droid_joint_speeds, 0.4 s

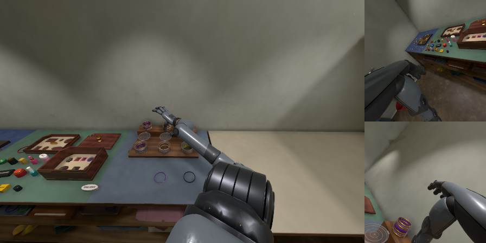R joints -12 42 23 100 59 -13 -9, 570 -597 201, 78 -8 -62, 60 -17 78, 96, tips 17 -32 110, 31 125 111, 6 126 112, -20 125 109. L joints 103 100 -85 108 -86 66 -148, 537 273 383, 0 0 -100, -100 0 0, 96, tips 17 13 122, 29 -106 123, 6 -107 125, -18 -107 121. Torso joints 655. Base. Head -60 33. Camera 94 -77 644, 42 -73 -55, -87 -50 0

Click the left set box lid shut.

[0.45, -0.54, -0.05, -0.08, -1.17, -0.37, 0.56, 0.00, 0.000, 0.000, 0.000, 0.000, 0.000, 0.000, 0.000, 0.000, 0.000, 0.000, 0.000, 0.000, 0.00, 0.00, 0.00, 0.00, 0.00, 0.01, 0.00, 0.00, 0.000, 0.000, 0.000, 0.000, 0.000, 0.000, 0.000, 0.000, 0.000, 0.000, 0.000, 0.000, -0.002, 0.000, 0.000, 0.000, 0.00, 0.00]
